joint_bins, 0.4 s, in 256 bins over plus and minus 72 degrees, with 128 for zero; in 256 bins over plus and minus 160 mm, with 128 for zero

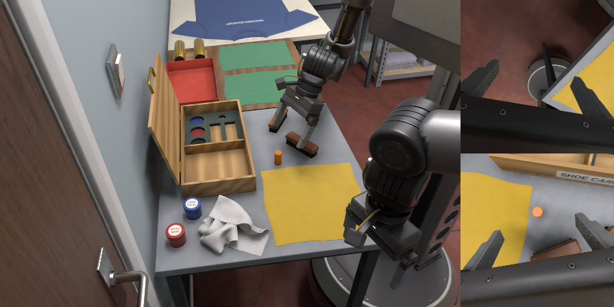R joints -3 17 -32 137 -5 -104 39, 367 -172 904, 42 1 -91, 2 -100 0, 110. L joints 88 37 -104 108 -76 -6 160, 479 259 950, 0 0 -100, 0 -100 0, 110. Torso joints 830. Camera 852 500 1553, -31 -69 -66, -89 46 -6

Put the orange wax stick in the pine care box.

129 131 127 112 124 145 134 127 128 128 128 128 128 128 128 255 128
